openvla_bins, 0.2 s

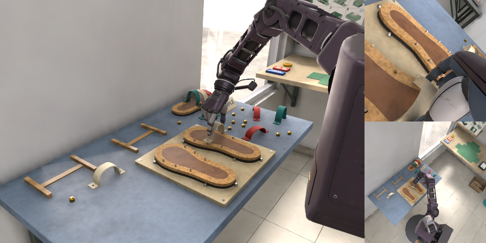R 104 21 982, -3 90 43, -61 32 -73, 43, tips 13 0 105, 13 74 105, 5 38 52, -8 35 47, -18 35 43. Base. Camera 513, 2 -90 -44

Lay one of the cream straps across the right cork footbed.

127 131 129 128 128 128 88 128 128 128 128 128 128 128 128 128 128 128 128 128 128 128 128 128 128
